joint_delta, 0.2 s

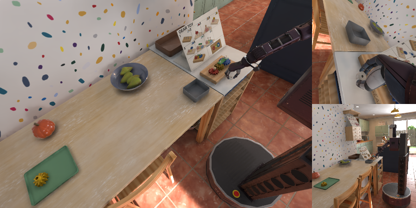R joints 79 57 -114 115 44 -30 38, 436 -137 50, -1 1 -100, 71 70 0, 20, tips 13 23 105, 21 56 105, 5 56 105, -9 36 47, -19 35 43. Torso joints 635. Base. Camera 54 605 809, 54 -25 -81, -55 -83 -11

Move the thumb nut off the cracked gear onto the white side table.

R409492561489384458611485t501509498i499495499m500496499r500499500l500500500 B500500500
